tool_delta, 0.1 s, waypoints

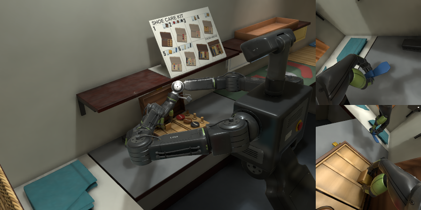R -12 856 1322, -5 100 5, -75 0 -66, 31, tips 15 23 124, 24 69 125, 7 69 126, -10 43 56, -22 42 51. L -156 827 1091, 0 100 1, 99 0 12, 19, tips 15 -29 125, 24 -63 125, 6 -64 126, -10 -43 56, -22 -42 51. Base. Camera 913, -3 48 88, 100 6 0

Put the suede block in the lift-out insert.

R500501501499500500486t501509498i500496499m499495498r500500500l501500500 L501500500500499500486t502485496i499507499m500506498r500500500l501501501 B501500500
